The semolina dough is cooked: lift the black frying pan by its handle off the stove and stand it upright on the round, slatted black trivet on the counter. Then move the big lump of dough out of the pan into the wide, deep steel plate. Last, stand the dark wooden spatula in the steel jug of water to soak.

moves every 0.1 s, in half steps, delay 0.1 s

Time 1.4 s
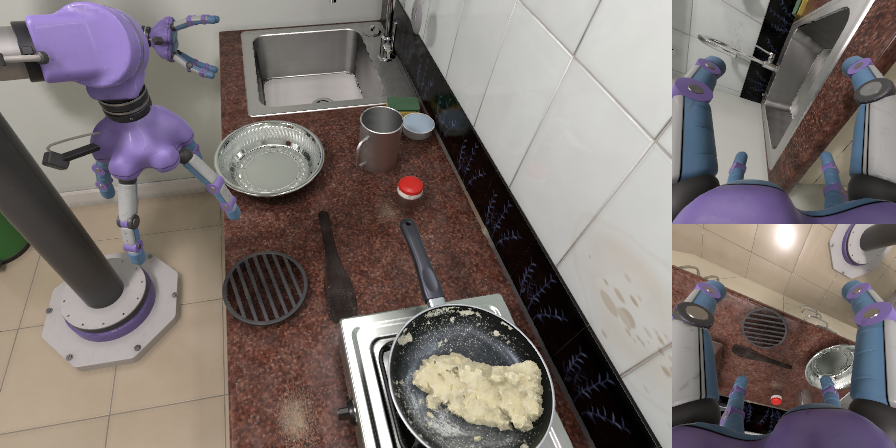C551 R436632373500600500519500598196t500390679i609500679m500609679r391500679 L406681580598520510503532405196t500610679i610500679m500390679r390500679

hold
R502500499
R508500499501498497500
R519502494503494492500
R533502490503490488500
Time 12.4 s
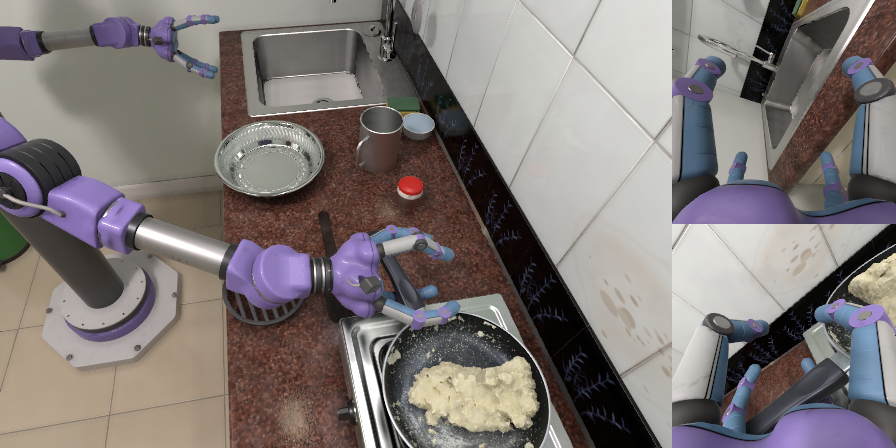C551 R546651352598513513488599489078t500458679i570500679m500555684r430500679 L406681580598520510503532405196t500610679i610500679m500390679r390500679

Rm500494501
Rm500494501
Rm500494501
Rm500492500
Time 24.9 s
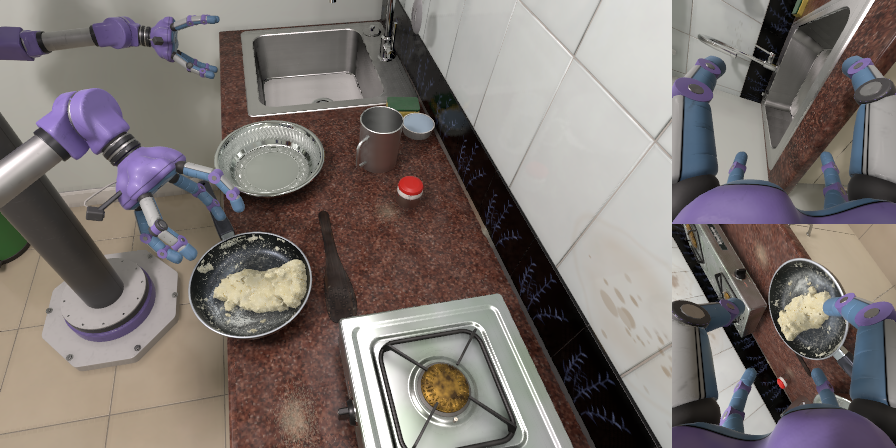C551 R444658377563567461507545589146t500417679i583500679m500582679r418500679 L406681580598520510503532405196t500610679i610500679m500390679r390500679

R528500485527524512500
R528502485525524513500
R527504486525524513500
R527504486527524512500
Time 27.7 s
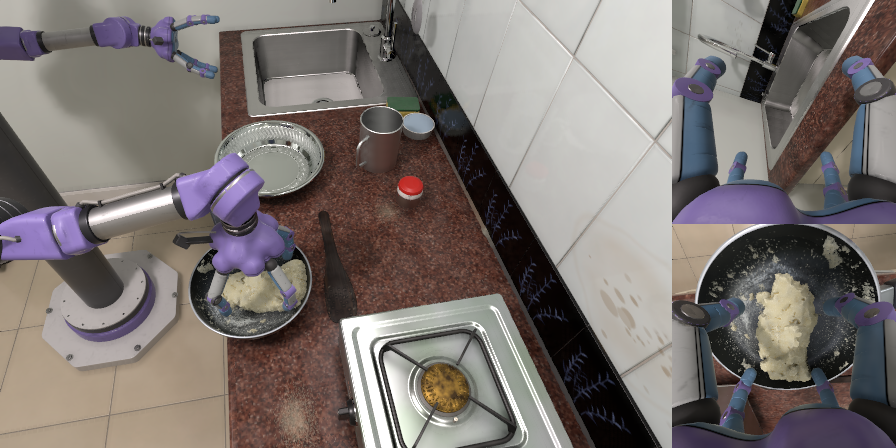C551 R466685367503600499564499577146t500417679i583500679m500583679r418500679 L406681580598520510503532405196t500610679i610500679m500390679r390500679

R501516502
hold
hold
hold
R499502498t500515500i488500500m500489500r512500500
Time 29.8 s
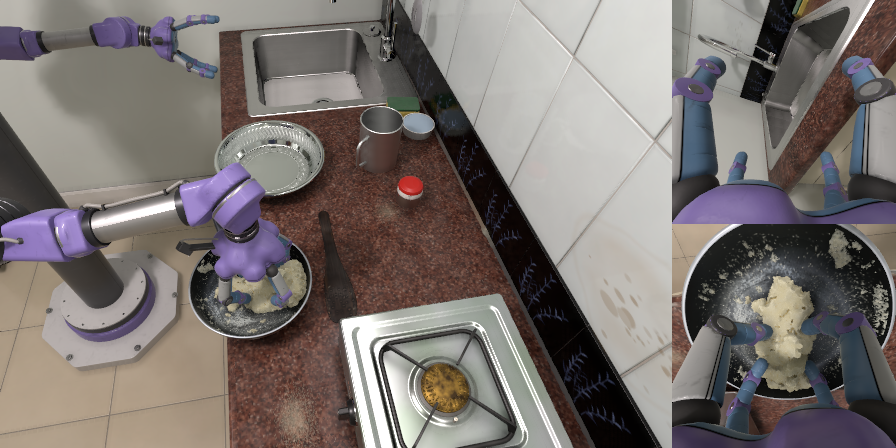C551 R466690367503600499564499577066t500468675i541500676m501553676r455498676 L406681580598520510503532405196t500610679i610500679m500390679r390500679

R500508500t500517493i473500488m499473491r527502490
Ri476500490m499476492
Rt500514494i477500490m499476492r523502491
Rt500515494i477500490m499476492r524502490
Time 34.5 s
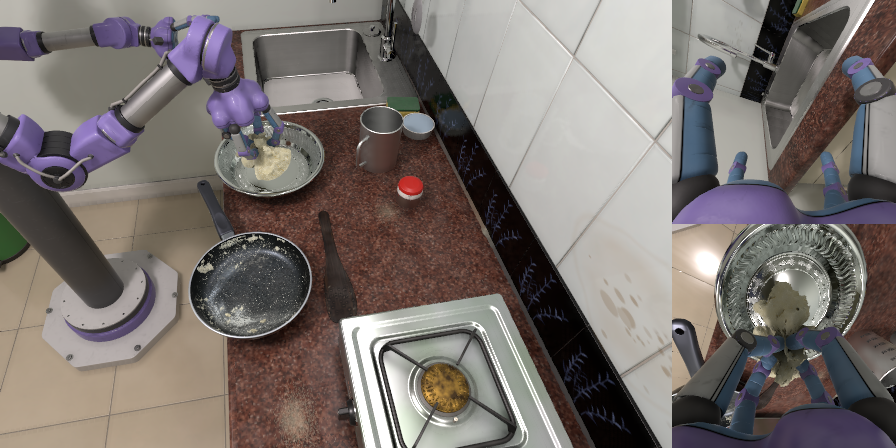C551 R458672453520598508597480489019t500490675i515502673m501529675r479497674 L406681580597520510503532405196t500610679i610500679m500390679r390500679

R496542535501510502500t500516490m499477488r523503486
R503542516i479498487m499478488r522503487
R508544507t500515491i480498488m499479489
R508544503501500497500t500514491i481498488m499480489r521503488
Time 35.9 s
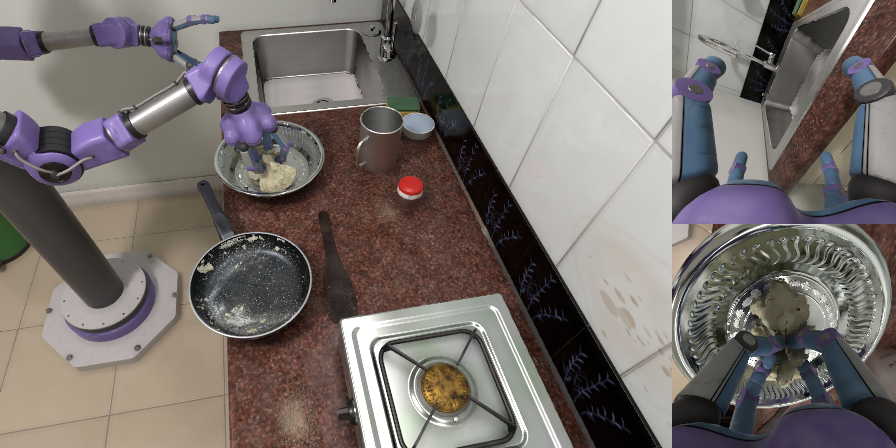C551 R460691460520598507597481482021t500490676i516503675m501531676r479497676 L406681580598520510503532405196t500610679i610500679m500390679r390500679

Rm499487494
Rt500509495
hold
hold
R500498500
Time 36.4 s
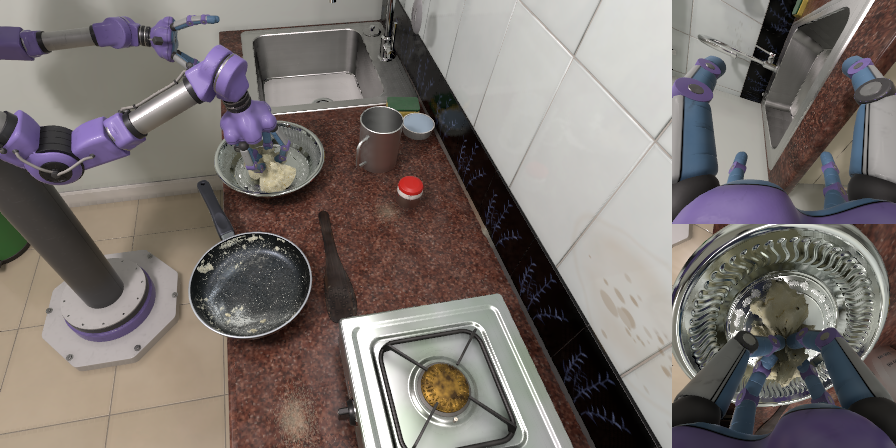C551 R460690460520598507597481482022t500490677i516502675m501531677r478497676 L406681580598520510503532405196t500610679i610500679m500390679r390500679

hold
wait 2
R500498500
hold
hold
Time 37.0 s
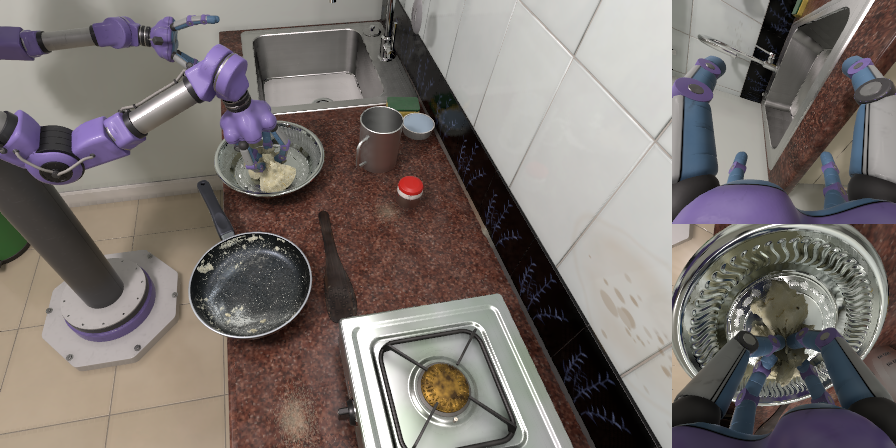C551 R460690460520598507597481482022t500490677i516502675m501531677r478497676 L406681580598520510503532405196t500610679i610500679m500390679r390500679

hold
R500502500
Rt500499498i498498497m499494497r504503497
Rt500477503i521498503m499511501r483503502
Rt500458503i534498503m499525502r466503503
Rt500455502i537499504m499527502r464503503
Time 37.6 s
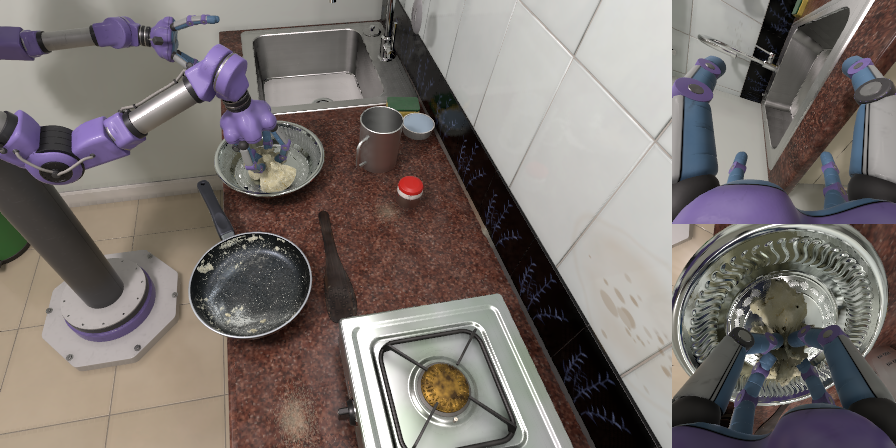C551 R460690460520598507597481482038t500478678i524501676m501536677r472498676 L406681580598520510503532405196t500610679i610500679m500390679r390500679

Rt500471499i529500501m500521501r466502501
Rt500487499i516500500m500510500r475502499
Rm500503500r483502499
Rt500499500r497500500
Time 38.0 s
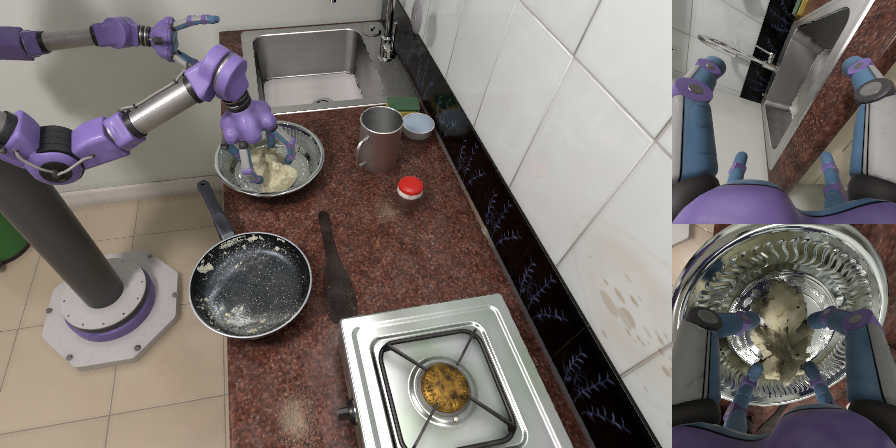C551 R460690460520598507597481482100t500441679i558500679m500560679r434500678 L406681580598520510503532405196t500610679i610500679m500390679r390500679

R500510500r507499501
R499520498501500502500r510499501
R499518498r508500500
Rr506500500
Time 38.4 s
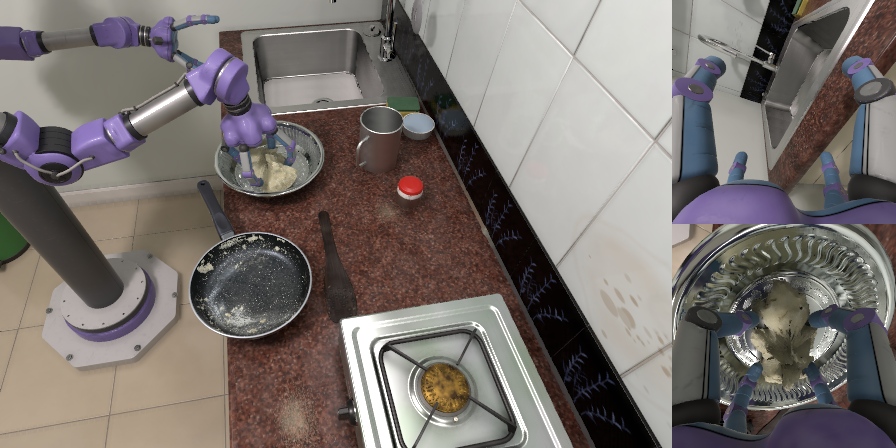C551 R460692460520598507597482482100t500440679i560500679m500560679r437500679 L406681580598520510503532405196t500610679i610500679m500390679r390500679

R500498500500500500500r505500500
R500496500
R501496502r504501500
R501496502
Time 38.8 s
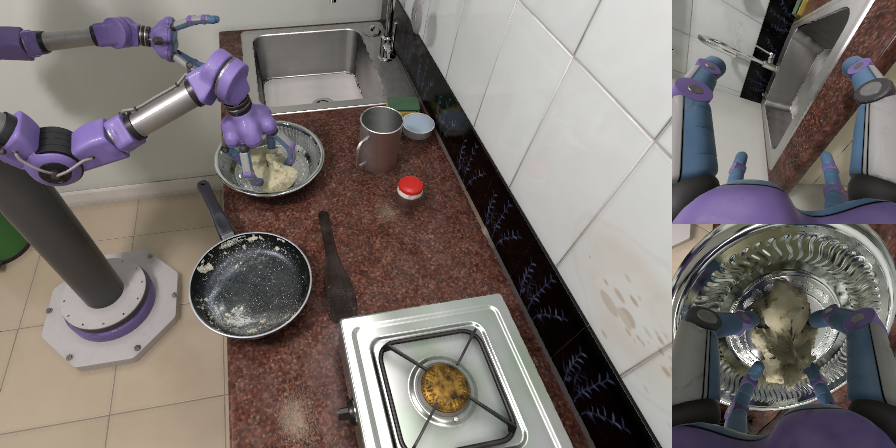C551 R459692460519598507597482482100t500440679i560500679m500560679r440500679 L406681580598520510503532405196t500610679i610500679m500390679r390500679

R500494500r503501500
R500492500
R500492500
R500492500r501500500
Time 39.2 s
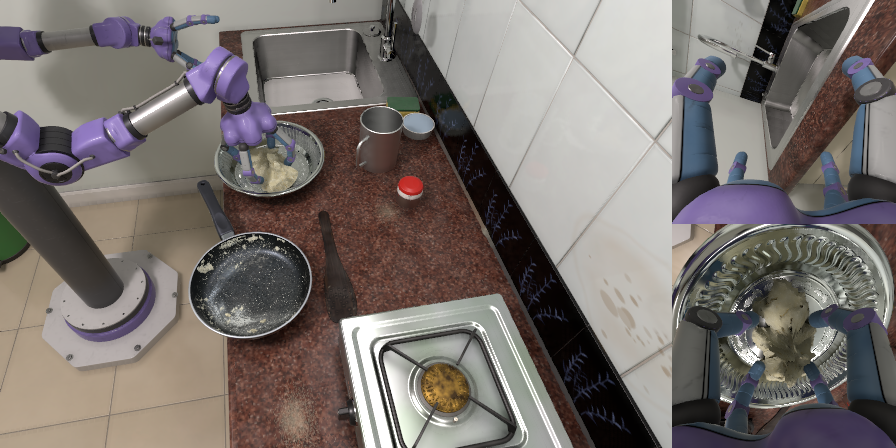C551 R459691460520598507597482482100t500440679i560500679m500560679r442500679 L406681580598520510503532405196t500610679i610500679m500390679r390500679

R500488500
R502480499
R500470500r499500500
R500462500r498500500
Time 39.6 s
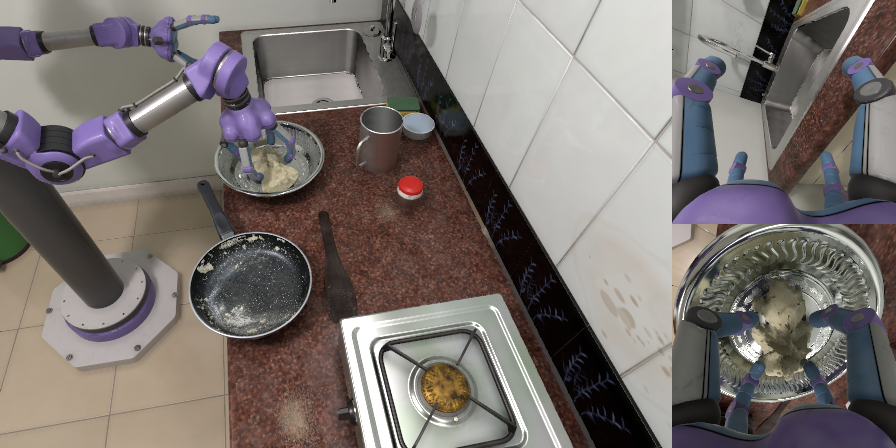C551 R460687460520598507597482482100t500440679i560500679m500560679r442500679 L406681580598520510503532405196t500610679i610500679m500390679r390500679

R500450500
R500438500
R493434499
R487436495
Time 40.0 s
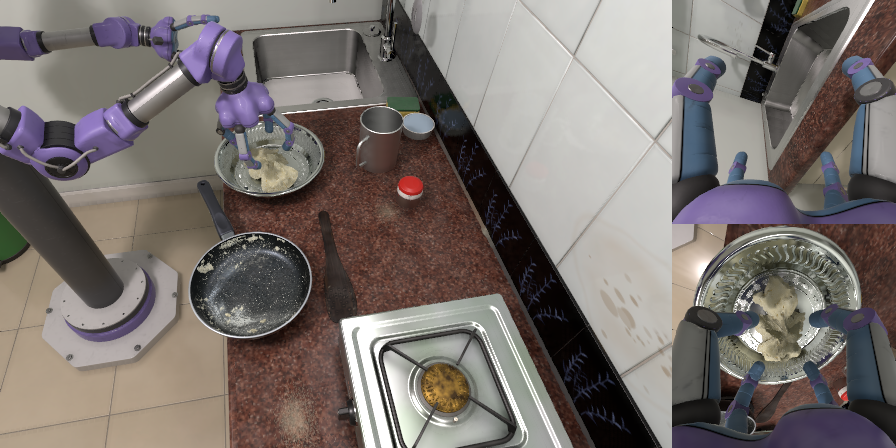C551 R459676460520598507597482482100t500440679i560500679m500560679r440500679 L406681580598520510503532405196t500610679i610500679m500390679r390500679

R484442494
R487452495
R492472497
R497490499
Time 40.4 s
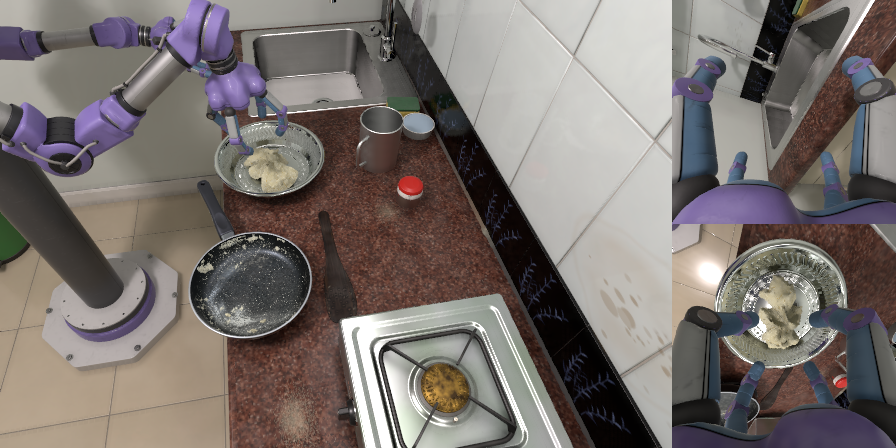C551 R456665459520598507597481482100t500440679i560500679m500560679r440500679 L406681580598520510503532405196t500610679i610500679m500390679r390500679

hold
R500500500
hold
Rt500499501i503500501m500501501r497500501
Rt500488503i521500503m500511503r481500503
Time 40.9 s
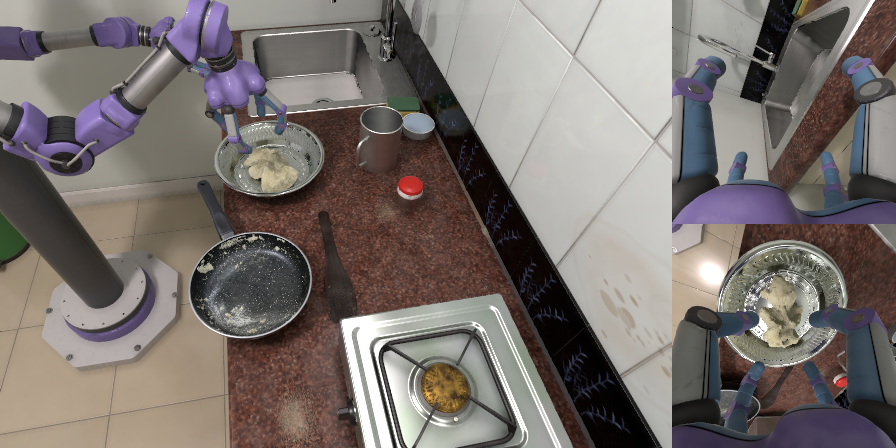C551 R456664459520598507597482482100t500440679i560500679m500560679r440500679 L406681580598520510503532405196t500610679i610500679m500390679r390500679

Rt500472504i544500501m500528503r448500498
Rt500460501i565500489m500537501r430500486
Rt500463498i564500478m500536498r436500478
Rt500477496i544500478m500526496r465500483
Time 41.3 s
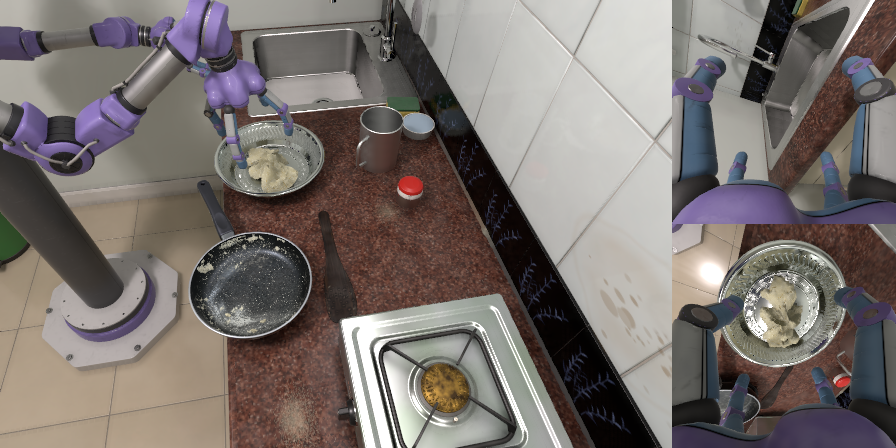C551 R456664459519598507597482482164t500407682i611500678m500590682r384500676 L406681580598520510503532405196t500610679i610500679m500390679r390500679

Rt500489497i523500485r484500490
Rt500495498i510500493r492500494
Rr494500495
Rt500499500
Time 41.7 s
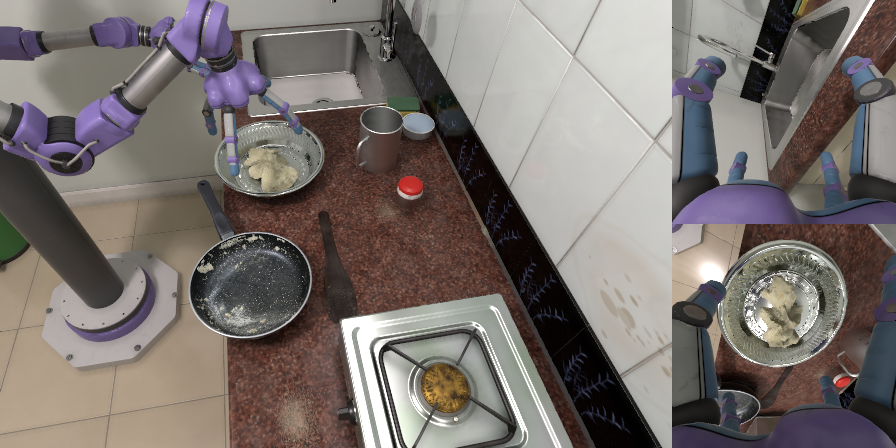C551 R456664459519598507597482482196t500390679i645500658m500609679r357500660 L406681580598520510503532405196t500610679i610500679m500390679r390500679

Rt500502500m500497500r498500498
Rt500523507m500485504
Rt500523507m500485504
Rt500524506m500485504
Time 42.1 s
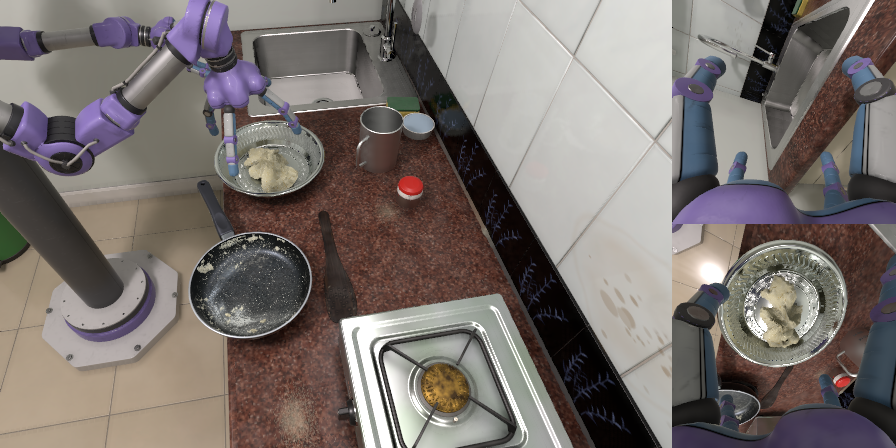C551 R456664459519598507597482482182t500401682i646500658m500602681r355500658 L406681580598520510503532405196t500610679i610500679m500390679r390500679

Rt500524504m500485503
Rt500523502m500484502
Rt500519501m500484502
Rt500512499m500484501
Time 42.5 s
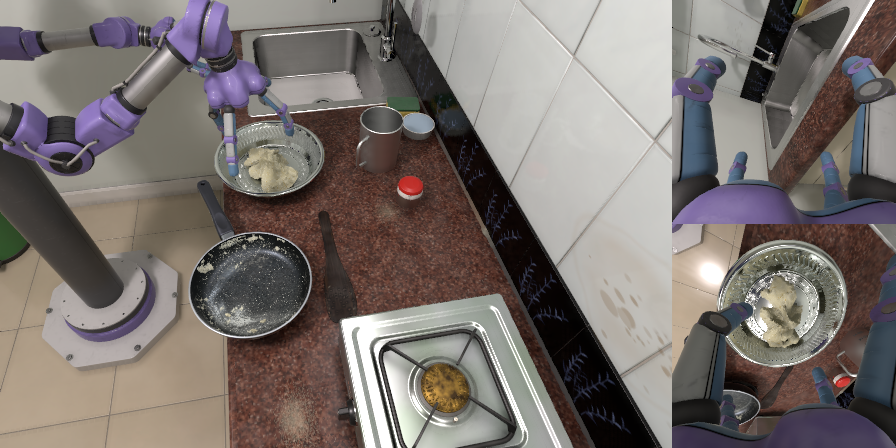C551 R456664459519598507597482482133t500431688i646500658m500583684r355500658 L406681580598520510503532405196t500610679i610500679m500390679r390500679

Rt500509498m500485500
Rt500509498m500485500
Rt500510497m500485499
Rt500510496m500485498
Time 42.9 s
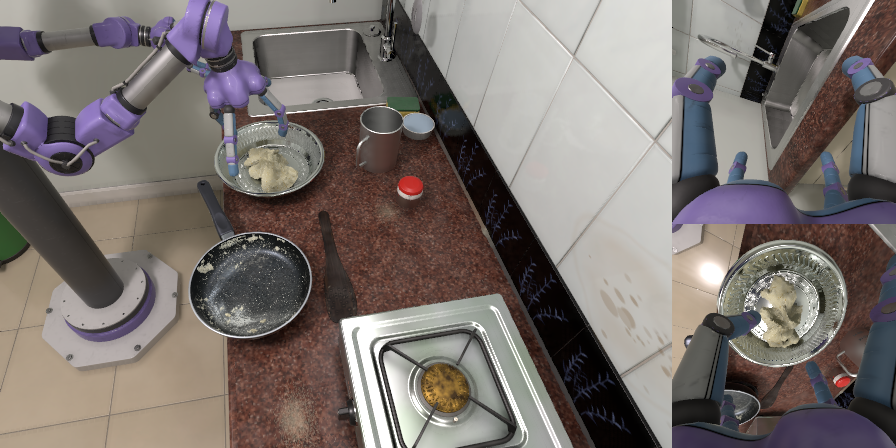C551 R456664459519598507597482482103t500443686i646500658m500566685r355500658 L406681580598520510503532405196t500610679i610500679m500390679r390500679

Rt500509496m500485498
Rt500509496m500488498
Rt500506497m500491498
Rm500494498
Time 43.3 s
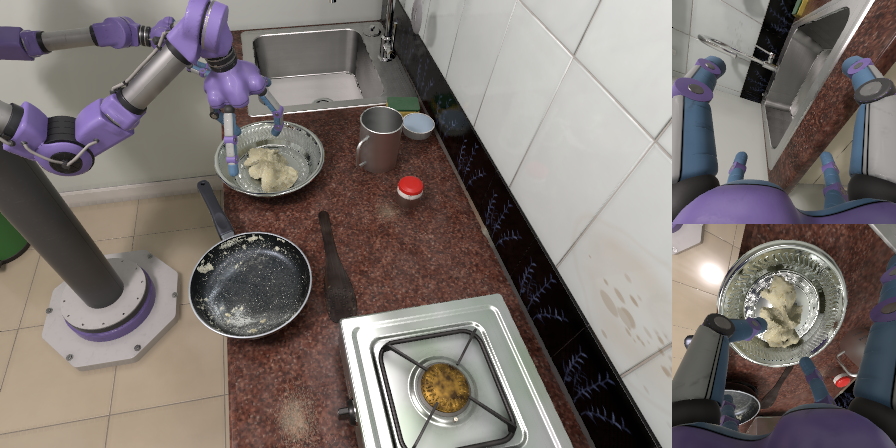C551 R456664459519598507597482482074t500455681i646500658m500549683r355500658 L406681580598520510503532405196t500610679i610500679m500390679r390500679

R498502501m500496498
Rm500496497
Rm500497498
hold
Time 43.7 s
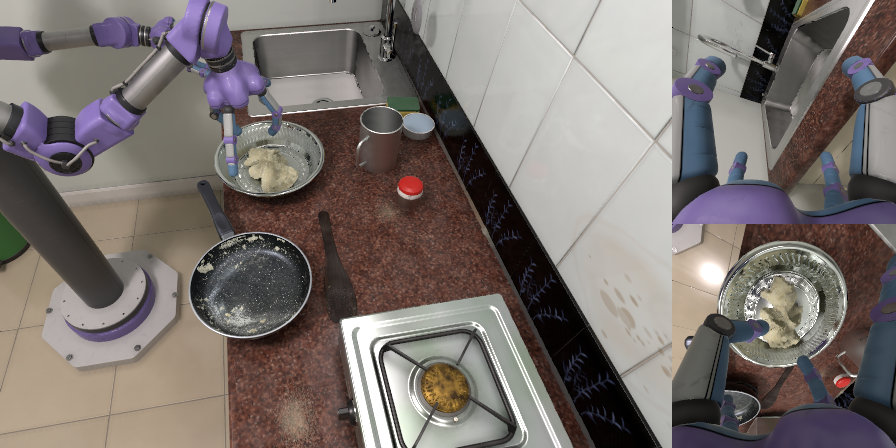C551 R456664459519598507597482482065t500458679i646500658m500543679r355500658 L406681580598520510503532405196t500610679i610500679m500390679r390500679

hold
R519504485498500501500t500504491m500494487
R537510466496498502500t500508486m500491484
R553514448495498502500t500508485
R561514440495498502500t500508491m500498494
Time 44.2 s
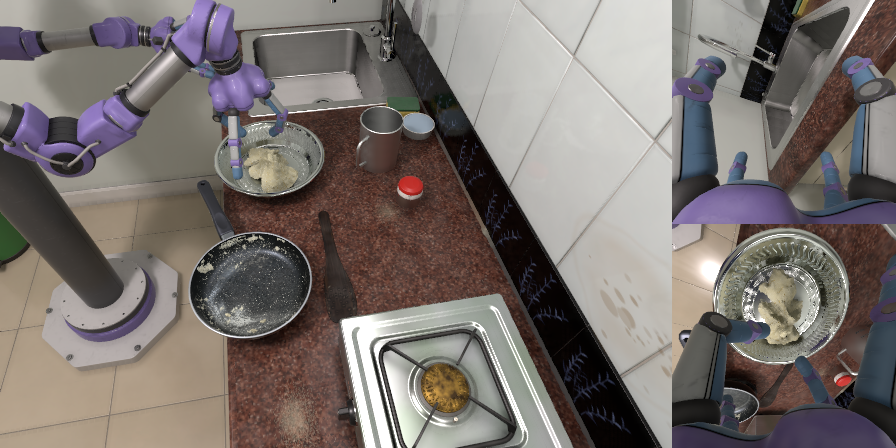C551 R460665456519598506597482483054t500462672i646500658m500536669r355500658 L406681580598520510503532405196t500610679i610500679m500390679r390500679

R567514435495498502500t500500497m500497498
R569516429495496502500t500499500m500496499
R568516428496496502500t500498500
R566516427496496502500t500501499m500498500
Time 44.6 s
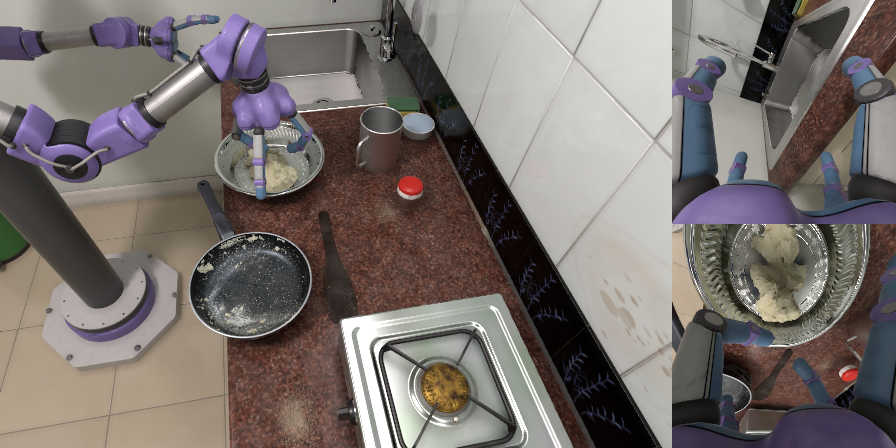C551 R473669442516599502598485486046t500467663i646500658m500532663r355500658 L406681580598520510503532405196t500610679i610500679m500390679r390500679

R563516426496498502500t500503499
R562516424496498502500t500502500
R559518421496498502500t500501500i499500501m500496498r501500501
R556520420496496502500t500502500i500499500m500500501r499500500
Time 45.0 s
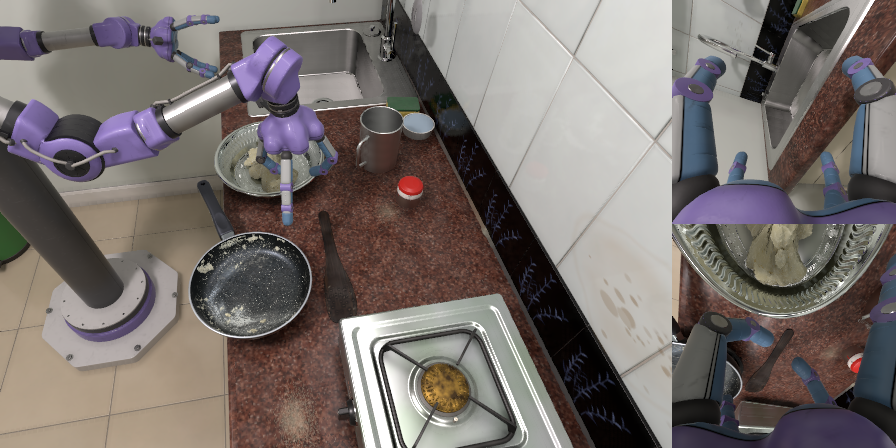C551 R487672427512599500599488488042t500468663i646500658m500530663r354500658 L406681580598520510503532405196t500610679i610500679m500390679r390500679

R551520418496496500500m500501500
R546522418496498500500m500502501
R539524421497498499500i501500499
R533522426
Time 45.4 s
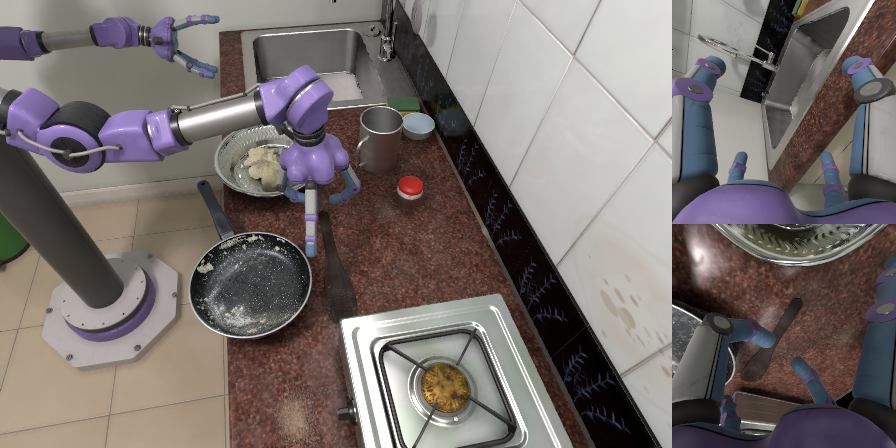C551 R498677410510600498599490491040t500470663i645499659m500530663r354500658 L406681580598520510503532405196t500610679i610500679m500390679r390500679

R521518440499498498500
R516512458
R508508479
R503502492
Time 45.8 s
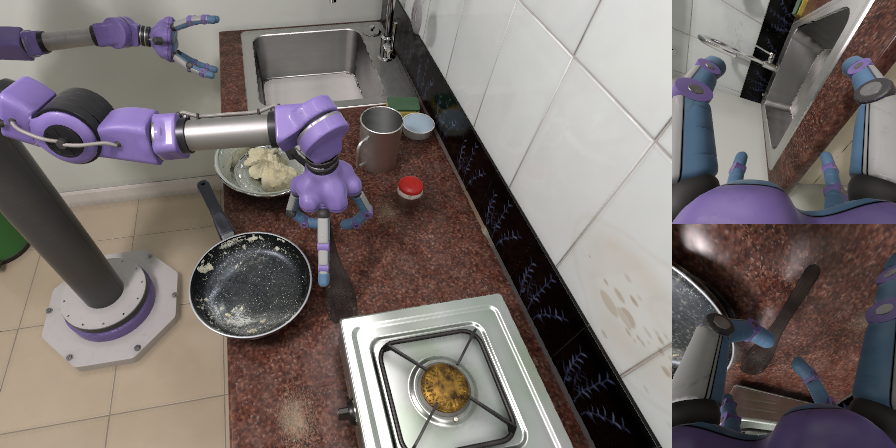C551 R503681397509600498599490492040t500470663i645500659m500530663r355500659 L406681580598520510503532405196t500610679i610500679m500390679r390500679

hold
hold
hold
R499520498
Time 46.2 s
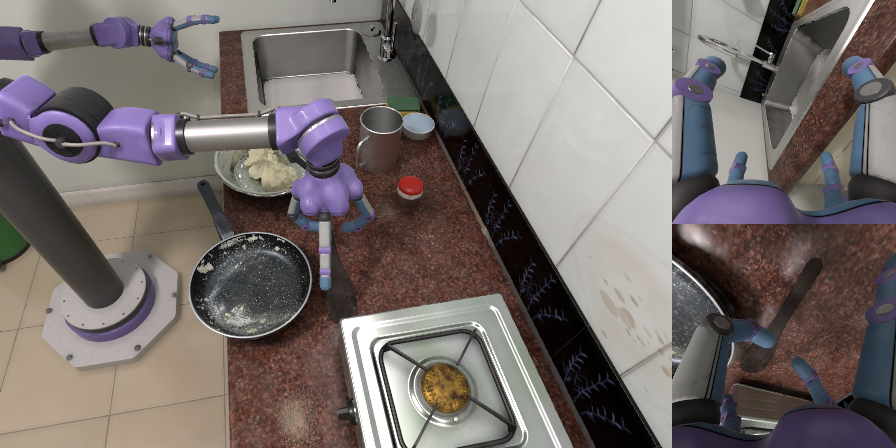C551 R504681396510599498599490492040t500470663i645500659m500530663r355500659 L406681580598520510503532405196t500610679i610500679m500390679r390500679

R498540496
R496550495
R496548495
R498544495
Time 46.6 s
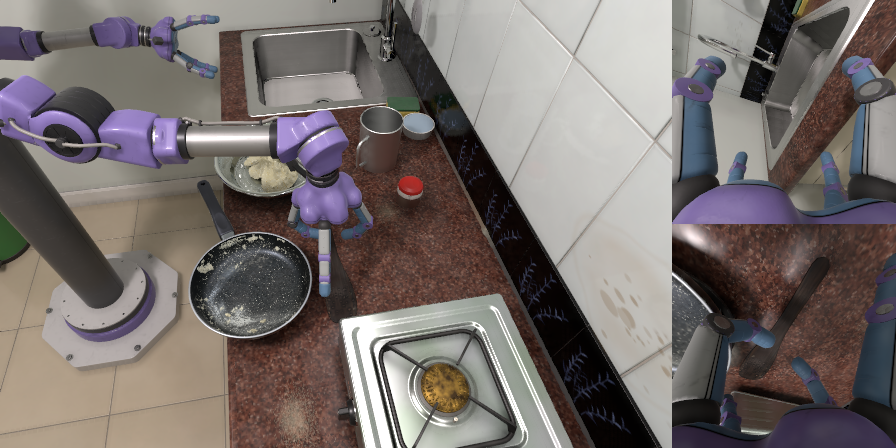C551 R503687396510599498599490492040t500470663i645500659m500530663r355500659 L406681580598520510503532405196t500610679i610500679m500390679r390500679

R498540496
R499530498
R499524498
R501520497
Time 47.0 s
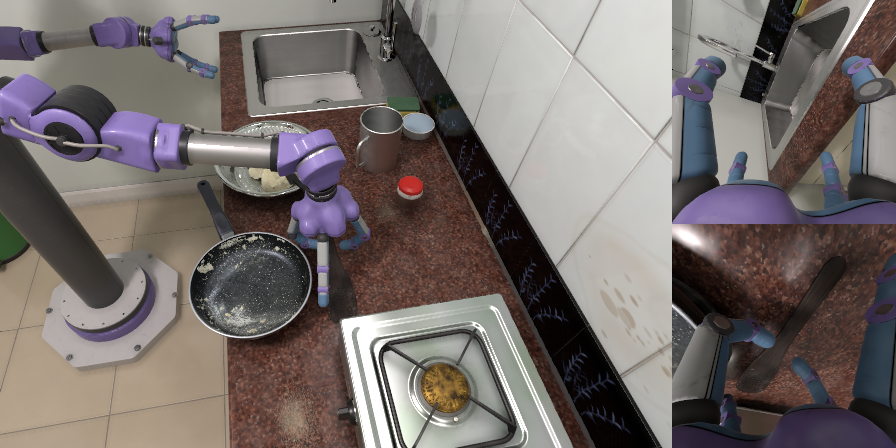C551 R502696395510599498599490492040t500470663i645500659m500530663r355500659 L406681580598520510503532405196t500610679i610500679m500390679r390500679

R499518498
R499518498
R497518499
hold
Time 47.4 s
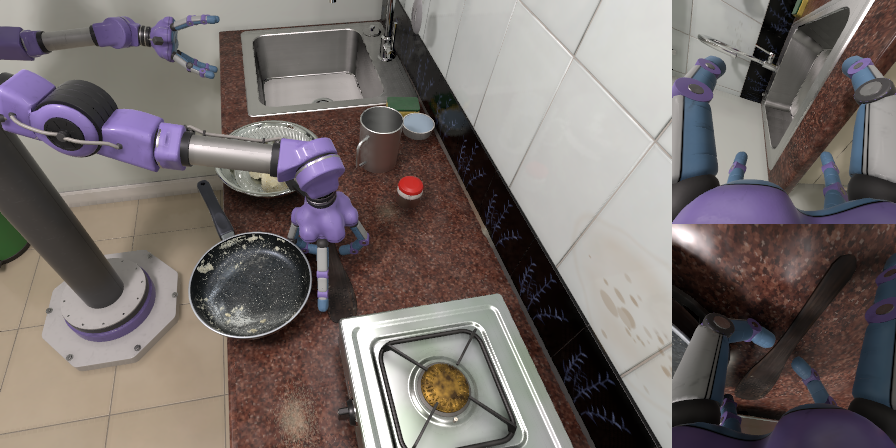C551 R502700394510599498599490492040t500470663i645500659m500530663r355500659 L406681580598520510503532405196t500610679i610500679m500390679r390500679

hold
hold
hold
R502502499
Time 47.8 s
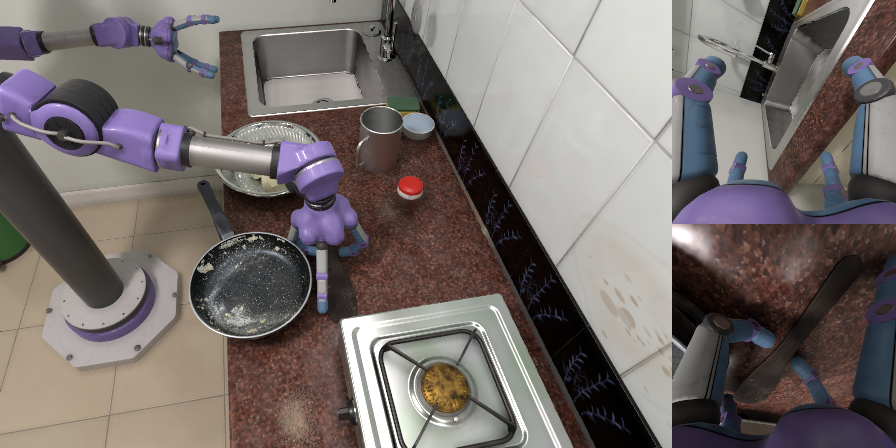C551 R502701394510599498599490492040t500470663i645500659m500530663r355500659 L406681580598520510503532405196t500610679i610500679m500390679r390500679

R502504499
R500504500
hold
Rt500499501
R500504500
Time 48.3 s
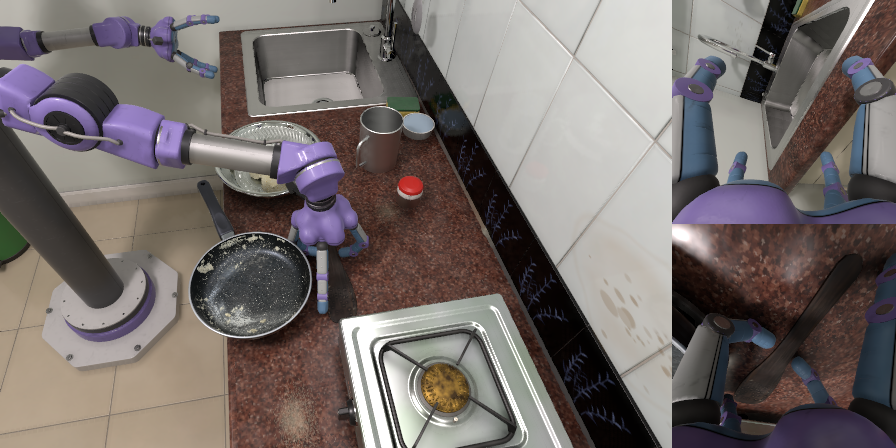C551 R502701394510599498599490492039t500471662i645500659m500530663r355500659 L406681580598520510503532405196t500610679i610500679m500390679r390500679

Rt500499502
hold
Rt500498502
hold
Rt500498502
Rt500503501m500495500
Rt500504501
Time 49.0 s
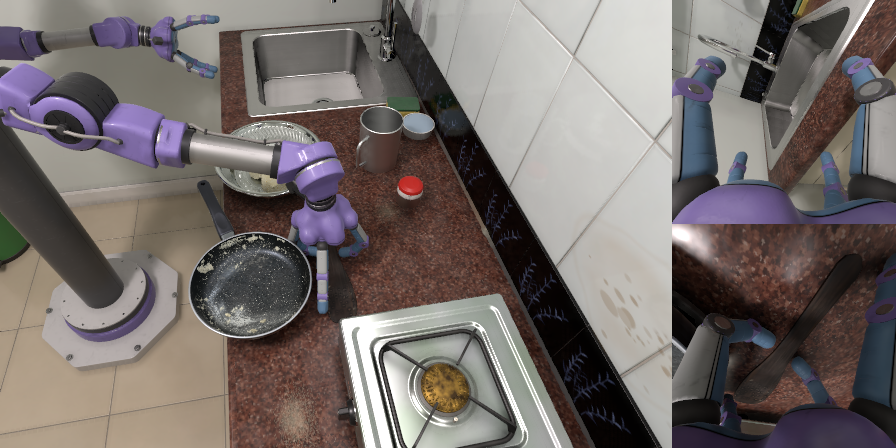C551 R502701394510599498599490492039t500471662i645500659m500530663r355500659 L406681580598520510503532405196t500610679i610500679m500390679r390500679

Rm500495500
Rt500504501m500495500
Rt500504501m500495500
Rt500504501m500495500
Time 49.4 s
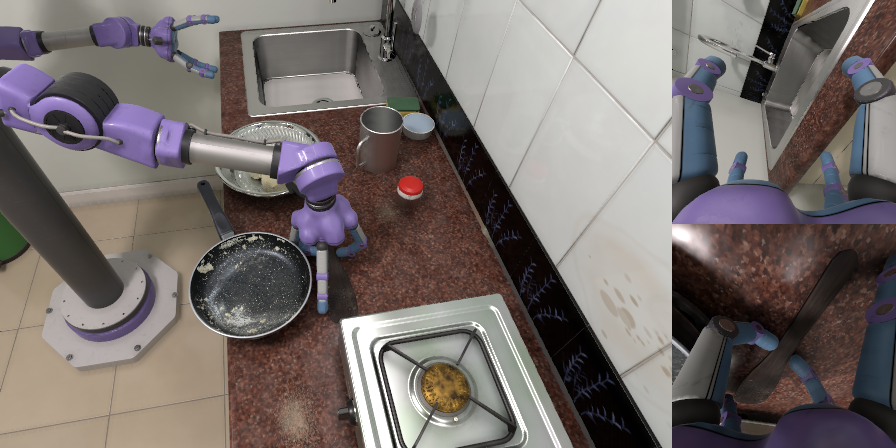C551 R502701394510599498599490492028t500477662i645500659m500524663r355500659 L406681580598520510503532405196t500610679i610500679m500390679r390500679

Rt500499500m500498499
Rt500501498i500501500m500496496r501500500
Rt500502498i495500504m500494495r505500504
R500504500i491500507r509500507
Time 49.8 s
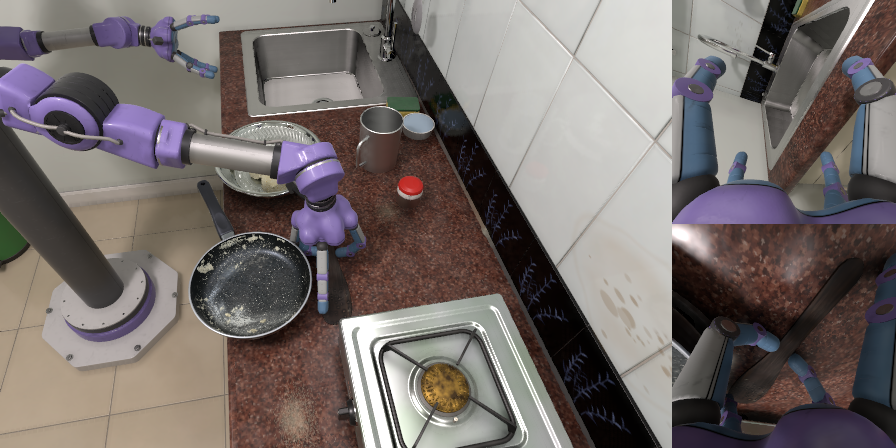C551 R502702394510599498599490492024t500478661i644500659m500522663r357500660 L406681580598520510503532405196t500610679i610500679m500390679r390500679

R500504500i490500508r509500507
R500506500i492500506r509500506
Ri493500505r508500506
R497508499i492500505
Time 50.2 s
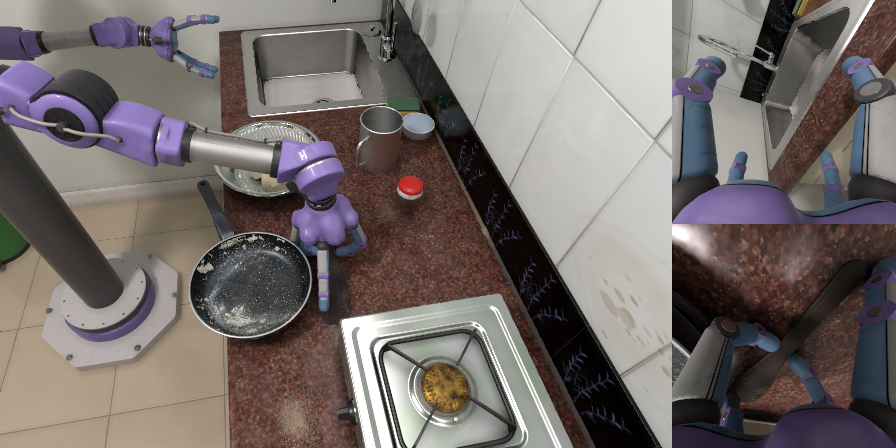C551 R503701394510599497599489492024t500478662i637500665m500522662r363500665 L406681580598520510503532405196t500610679i610500679m500390679r390500679

R497506499
hold
hold
hold
Rt500505497m499492495r506500504
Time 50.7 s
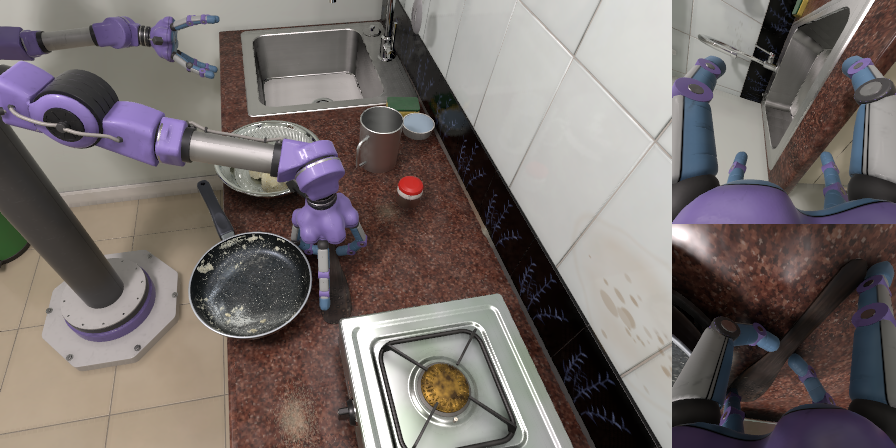C551 R503701395511599498599489492024t500478662i632499668m500522662r365500666 L406681580598520510503532405196t500610679i610500679m500390679r390500679

R497508497m499491494
R497506497t500506496i497501502
Rm499490494
R497506499
R497504499r504500503
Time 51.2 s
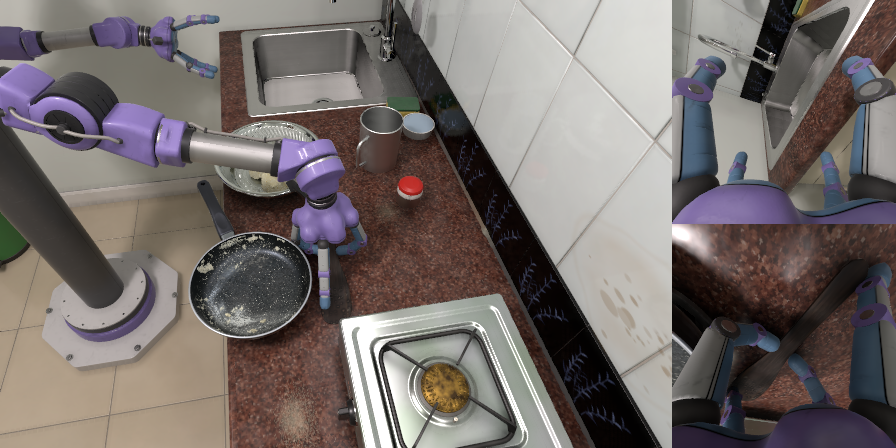C551 R503700395511599497599489492024t500478662i631500669m500522663r367500668 L406681580598520510503532405196t500610679i610500679m500390679r390500679

R497502499
R497500499
R497496499
R500490500
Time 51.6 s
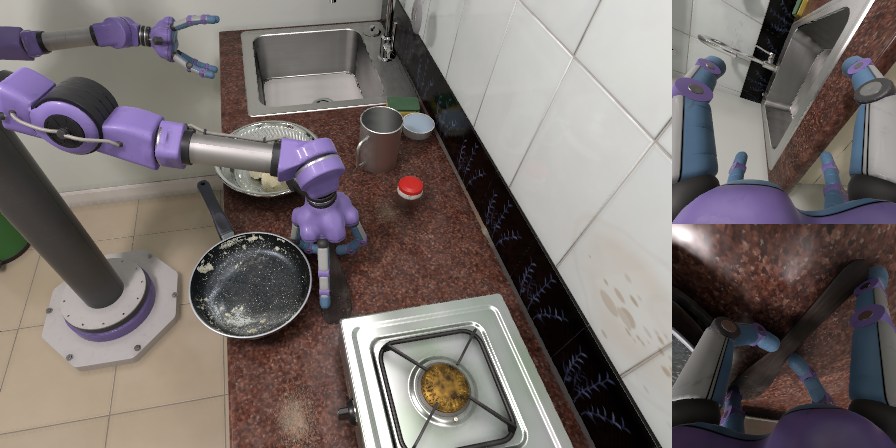C551 R503700395510599497599490492024t500478662i629501671m500522663r368500669 L406681580598520510503532405196t500610679i610500679m500390679r390500679

R501482502
R503474503
R501472502
R503472501
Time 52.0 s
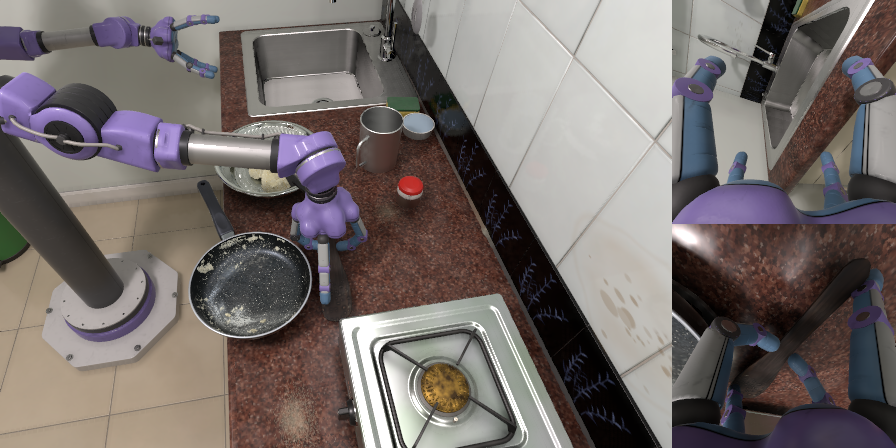C551 R503696395510599498599489492024t500478662i626501673m500522663r371500671 L406681580598520510503532405196t500610679i610500679m500390679r390500679

R502476504
R503480503
R501488502
hold
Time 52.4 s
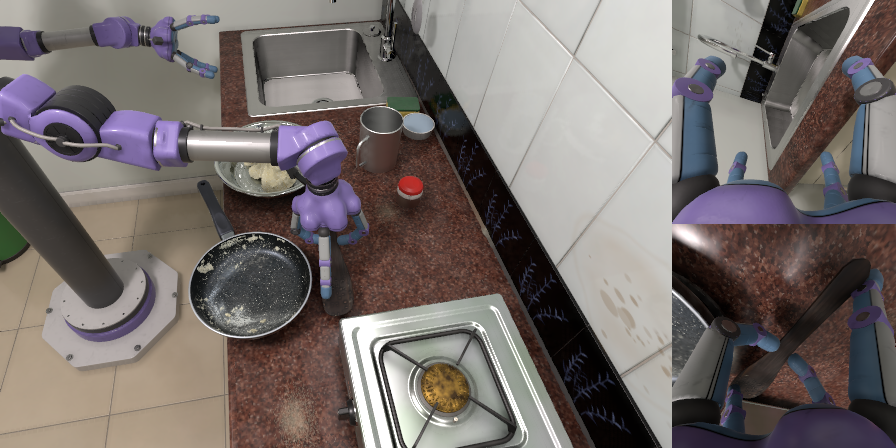C551 R503691395510599498599490492024t500478662i626501673m500522663r371500671 L406681580598520510503532405196t500610679i610500679m500390679r390500679

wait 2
Ri506500496r494500496
Ri503500498r498500498
Ri503499498r498500498
Ri503498498r497500498
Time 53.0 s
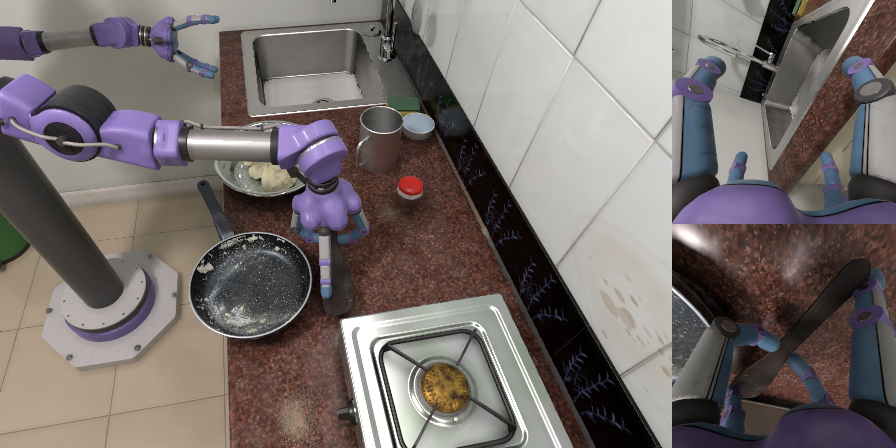C551 R503691396510599498599490492024t500478662i626501673m500522663r370500670 L406681580598520510503532405196t500610679i610500679m500390679r390500679

Ri503497498r497500498
Rr497500498
Rr498500498
hold
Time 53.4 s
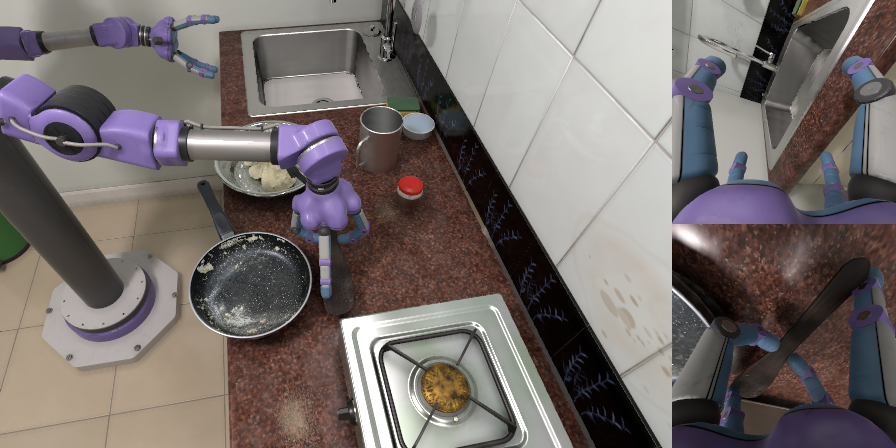C551 R503691396510599498599490492024t500478662i626500673m501522663r369500670 L406681580598520510503532405196t500610679i610500679m500390679r390500679

hold
Ri503502498r498500498
Ri503503498r498500498
Ri503504498r498500498
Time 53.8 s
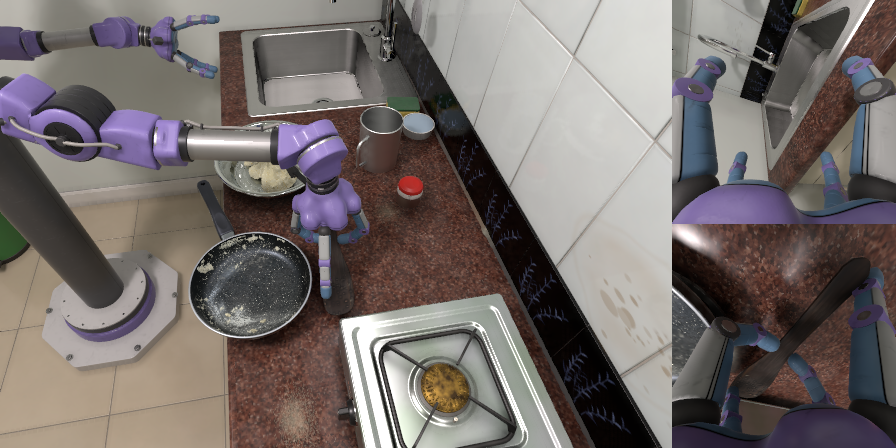C551 R503691396510599498599490492024t500478662i626501673m501522663r367500668 L406681580598520510503532405196t500610679i610500679m500390679r390500679

Rr498500498
Ri503499498r498500498
Ri503496498r498500498
Rr498500498
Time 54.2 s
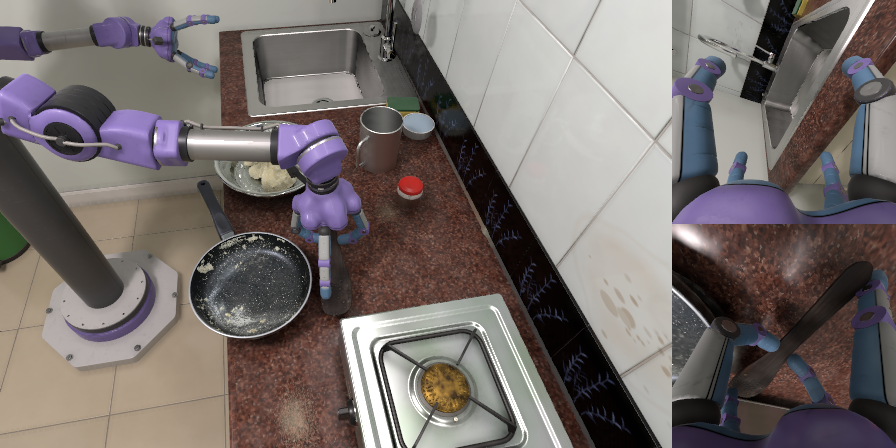C551 R503691396510599498599490492024t500478662i628503672m500521663r365500666 L406681580598520510503532405196t500610679i610500679m500390679r390500679

hold
hold
R500482504499500498500t500504497m499492495r499500498
R502464510r499500498
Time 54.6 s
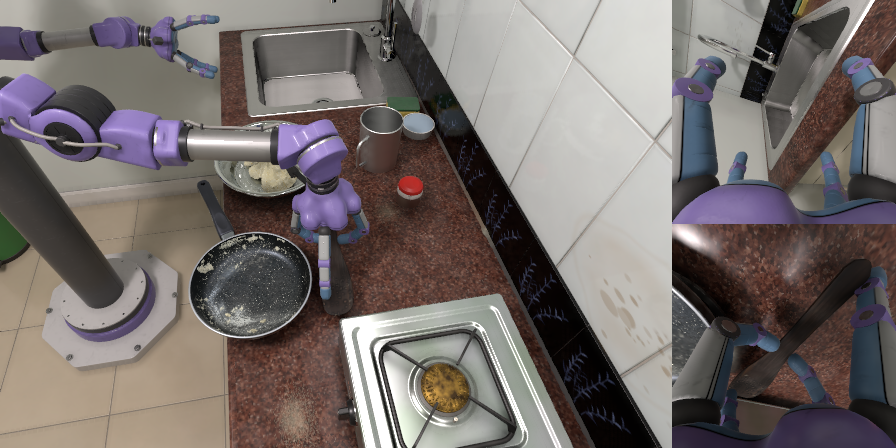C551 R503690396510599498599490492024t500478662i628501672m500522663r364500664 L406681580598520510503532405196t500610679i610500679m500390679r390500679

R508448518505502496500
R516438530510504493500r496500497
R524434539517508488500r497500498
R532434551527512486500t500503498
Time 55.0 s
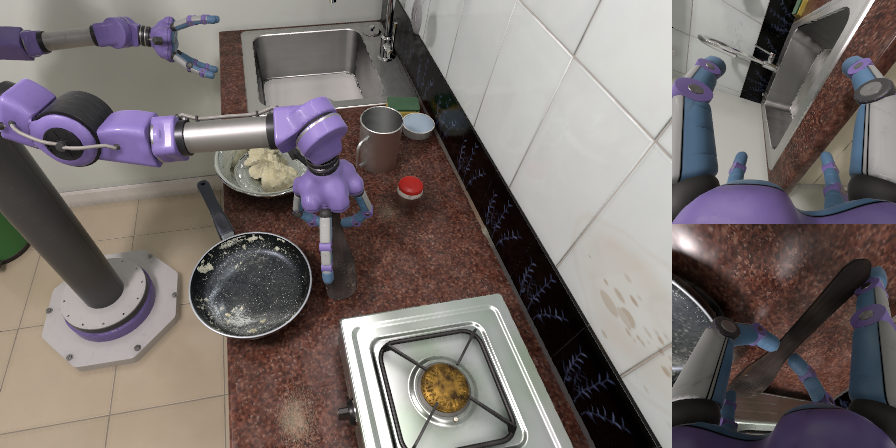C551 R506679401515599502598486489024t500478662i628501672m500521663r362500662 L406681580598520510503532405196t500610679i610500679m500390679r390500679

R534434555531514486500
R532430556533514485500
R528430558533516485500
R525434555531516486500
